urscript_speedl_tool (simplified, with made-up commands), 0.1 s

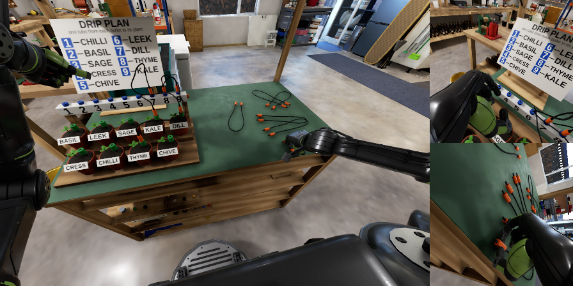R 352 492 400, 41 91 12, -28 0 96, 1, tips 18 34 106, 21 56 108, 6 43 67, -9 40 60, -21 39 54. L -364 168 404, 27 71 65, 92 0 -38, 15, tips 17 -25 106, 17 -68 108, 6 -43 74, -10 -41 66, -21 -39 60. Base. Camera 493, 0 74 67, 100 0 0

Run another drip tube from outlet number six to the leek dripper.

right: speedl(in_tool([-0.071, 0.036, -0.097, -0.39, -0.03, 0.18]), a=5)
right: rq_move(254)
right: set_thumb([0.000, 0.000, 0.000])
right: set_index([0.000, 0.000, 0.000])
right: set_middle([0.000, 0.000, -0.009])
right: set_ring([0.000, 0.000, 0.000])
right: set_little([-0.001, 0.006, -0.013])
left: speedl(in_tool([0.000, 0.000, 0.000, 0.00, 0.00, 0.00]), a=5)
left: rq_move(203)
left: set_thumb([0.000, 0.000, 0.000])
left: set_index([0.000, 0.000, 0.000])
left: set_middle([0.000, 0.000, 0.000])
left: set_ring([0.000, 0.000, 0.000])
left: set_little([0.000, 0.000, 0.000])
set_base([0.000, 0.000, 0.00])
